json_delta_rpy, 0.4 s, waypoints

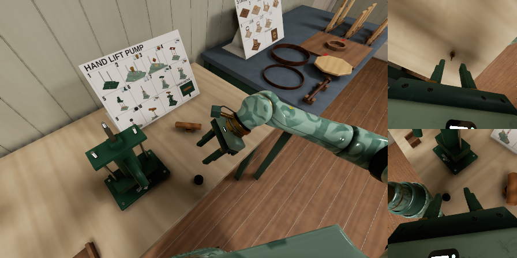R 406 -103 121, -3 67 -74, 100 5 0, 54. L 118 533 93, 1 0 -100, -67 -74 -1, 36. Base. Head -12 52. Camera 148 -16 583, 60 -13 -79, -21 -98 0

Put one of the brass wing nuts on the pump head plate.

{"right": {"position": {"x": -1.0, "y": -4.9, "z": -6.6}, "rotation": {"roll": -0.1, "pitch": 0.0, "yaw": -0.8}}, "left": {"position": {"x": 0.2, "y": -0.1, "z": -0.2}, "rotation": {"roll": 0.5, "pitch": 0.4, "yaw": 0.0}}}
